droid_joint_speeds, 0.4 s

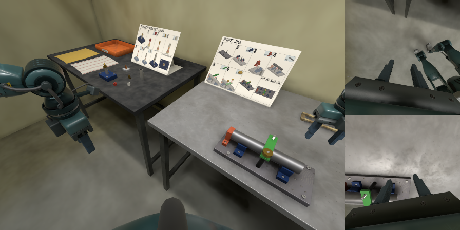R joints 62 74 -59 84 -98 94 31, 444 -501 942, -1 -1 -100, -39 -92 1, 55. L joints 119 59 -121 120 -80 79 16, 386 254 984, 0 0 -100, -65 -76 0, 46. Torso joints 399. Base. Head 0 41. Camera 113 0 1334, 75 0 -66, 0 -100 0

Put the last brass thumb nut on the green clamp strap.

[0.15, -0.35, -0.11, -0.83, -0.15, -0.09, -0.30, 0.50, 0.00, 0.00, 0.00, 0.00, 0.00, 0.00, 0.00, 0.58, 0.000, 0.000, 0.000, 0.000, 0.00, 0.00]
